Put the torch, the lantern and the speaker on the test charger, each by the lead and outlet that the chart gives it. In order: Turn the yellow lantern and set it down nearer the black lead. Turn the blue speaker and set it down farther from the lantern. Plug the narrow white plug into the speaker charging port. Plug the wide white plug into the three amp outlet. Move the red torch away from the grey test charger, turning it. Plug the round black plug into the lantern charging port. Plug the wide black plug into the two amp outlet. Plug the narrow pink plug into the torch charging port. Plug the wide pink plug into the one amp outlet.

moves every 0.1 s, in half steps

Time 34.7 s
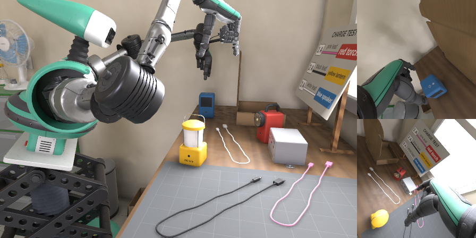C517 R527503418500600503596499528059t515493624i515592625m506544575r490540566l479539560e479517359 L534534547501600500472500404059t515502625i515401625m506457574r490460566l479461560e446500550

R477520579489532519500i500490488e521448544 L462488495497524498500t500496500i500505500
R481532584492534519500i501488484e515446542 L457500495496526499500t500496500i500504500e453492550
R491550586500530514500t500501497i501490487e513458538 L457504492496524499500t500495500i500505500
R504564586506524509500t500505493i501490494e508470527 L460498492497522498500
R516578579511514505500t500510485i501491499e511492520 L464494492498520499500t500496500i500504500
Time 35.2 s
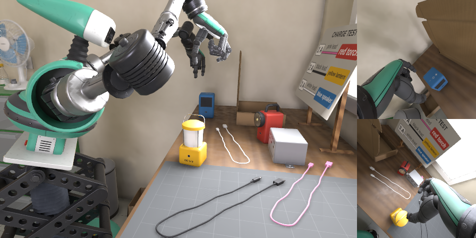C517 R523513439487599501599513503037t516506623i516574608m506544575r490540566l479539560e483506369 L524533545503600497453499412048t515496624i515409625m506457574r490460566l479461560e435498562

R523584572514508500500t501510484i501495500e517516514 L467490494498518499500t500496500i500505500
R530590569518502495500t501509489i501496500e518528510 L472488495497516501500t500496500
R534588567520498492500t501509495e517534507 L472484495497514498500t500496500i500505500
R535586565518498491500t501510499i500498500e522542510 L470484494497514498500t500496500i500505500
R535586565518498491500t500502499i500496499m500500499r500501499l500500499 L469484496497514498500t500496500i500505500
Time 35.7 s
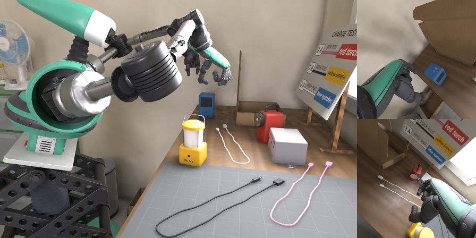C517 R530535457489598514599511502017t517523607i518567608m506543575r490540566l479539560e487512372 L516530543504600495441498419038t515490624i515417626m506457574r490460566l479461560e427499568

R534586570520498492500t500498500i500499500r500501500 L467486494498516499500t500497500i500505500
R533584572520498492500t500502500 L465490495498516499500t500497500i500505500
R532582573519500494500m500500501 L461492493497518498500t500497500i499505500
R528582575517502493500t501504500 L461494493497518498500t500496500i499505500
R527584574516502494500t500504498i500495498m500500499r500500499 L461494493497518498500t500496500i500505500
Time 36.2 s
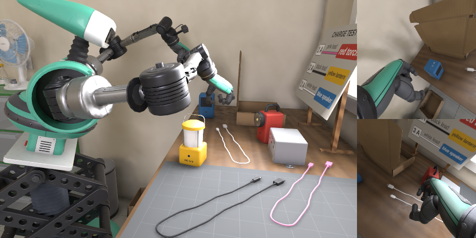C517 R538556476494596529600505503014t517526607i518566608m506543574r490541566l478539559e493521380 L507527541506600492430499429029t515485624i515424626m506457574r490460566l479461560e419501574

R524588568515502496500t500501500i500501500m500501500r500499500 L463496494497518498500t500496500i500506500
R519582554512502496500m500501500l500500501 L470496494497514498500t500496500i500506500
R513570538509502497500m500500501 L478498497498510499500t500496500i500506500
R507550522 L488498496t500495500i500506500
R503536509 L494498498t500495500i500506500
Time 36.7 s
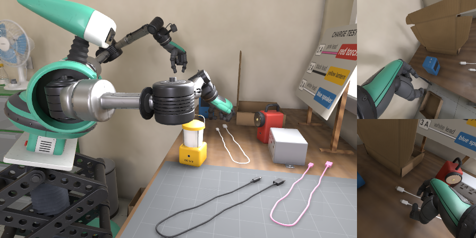C517 R542574488496593537600503502013t517527607i518567608m506544574r490540566l478539560e497530388 L501527540507599490423499437019t515479624i515433626m506457574r490460566l479461560e413504578

R502518501 Lt500495500i500506500
R501506498501500498500 Lt500495500i501506500
Lt500495500i501506500
Lt500495500i501505500
Lt500495500
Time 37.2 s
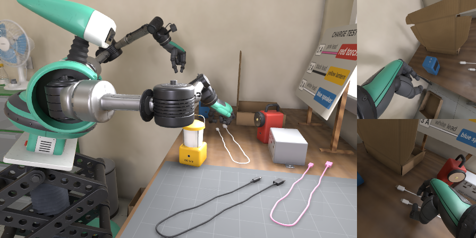C517 R543577489497593537600502502013t517527607i518567608m506544575r490540566l478539560e497531387 L501527540506599490423499437007t515471625i516442626m506457574r490460566l479461560e413504578

Lt500495500
Lt500495500
R499498502
Lt500495498i500505498m500500499r500499499l500500499
Lt500497500i499500500m499500500
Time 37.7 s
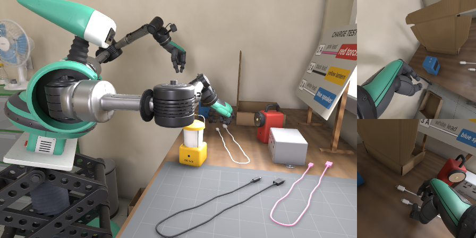C517 R543577489497593537600502502013t517527607i518567608m506544575r490540566l478539560e497531388 L501527540506599490423499437000t515463624i516446625m506457574r490460566l479461559e413504578

Lt500499500i500499500m499500500
Lm500500501
Li500499500l500500501
R499502504
R499510512
R498518520
R497524525
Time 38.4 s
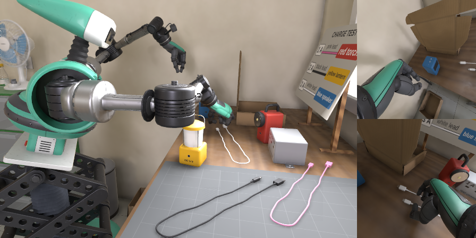C517 R543578490497593537600502502013t517527607i518567608m506544575r490540566l478539560e498532390 L501527540506599490423499437000t515463624i516444625m506457575r490459566l478461560e413504578

R497530525
R499536519
R498534511
R499524504
R499516502
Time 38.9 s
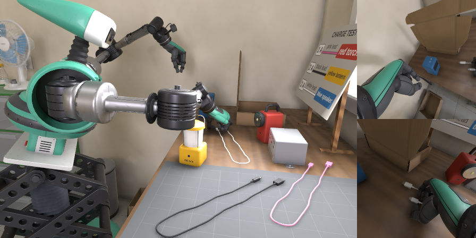C517 R542586495497593537600503502013t517527607i518567608m506544575r490540566l478539560e498536394 L501527540506599490423499437000t515463624i516444625m506457575r490459566l478461560e413504578

R500512500
R498510499
Re500496500
hold
Ri499499501
